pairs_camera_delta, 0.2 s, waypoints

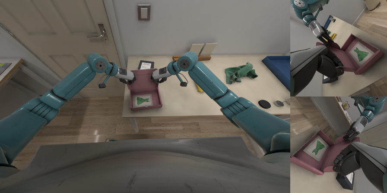R 77 -89 596, 2 27 96, -100 -8 4, 4, tips 12 32 124, 21 50 123, 4 51 122. L -99 -84 593, -3 28 96, -99 11 -6, 4, tips 11 -33 123, 20 -50 123, 5 -55 123. Base. Camera 627, 0 -50 -86

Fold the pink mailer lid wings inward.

R: position x=+8 y=+0 z=-1 rotation rx=+0.0 ry=-4.8 rz=-8.2 grip=+20 thumb thumb_x=+2 thumb_y=-10 thumb_z=+0 index index_x=+0 index_y=+16 index_z=+1 middle middle_x=+0 middle_y=+14 middle_z=+2 | L: position x=-8 y=+0 z=+0 rotation rx=+0.0 ry=+4.3 rz=+8.5 grip=+22 thumb thumb_x=+3 thumb_y=+12 thumb_z=+0 index index_x=+1 index_y=-17 index_z=+2 middle middle_x=+0 middle_y=-14 middle_z=+2 | base forward=+0 left=+0 turn_left=+0.0
